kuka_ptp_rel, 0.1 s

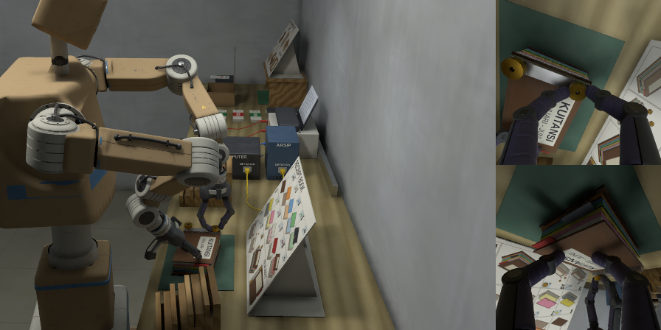R joints 81 -3 -131 115 -41 -65 71, 313 -14 65, 54 36 -76, -55 84 1, 33, tips 0 -25 146, 0 24 147. L joints 96 -1 -129 82 -52 10 3, 395 106 75, 0 0 -100, 99 16 0, 18, tips 0 17 145, 0 -18 146. Torso joints 554. Base. Camera 192 -1340 859, 19 91 -37, 98 -19 2

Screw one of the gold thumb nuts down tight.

R: PTP_REL {A1 -0.03, A2 -0.08, A3 -0.25, A4 -0.14, A5 0.43, A6 0.00, A7 -0.21}
R: GRIP(32.3)
R: SET_thumb({thumb_x 0.0, thumb_y 0.2, thumb_z 1.0})
L: PTP_REL {A1 -0.02, A2 -0.08, A3 -0.20, A4 -0.14, A5 0.18, A6 0.11, A7 -11.89}
L: GRIP(2.9)
SET_torso({t1 0.9})
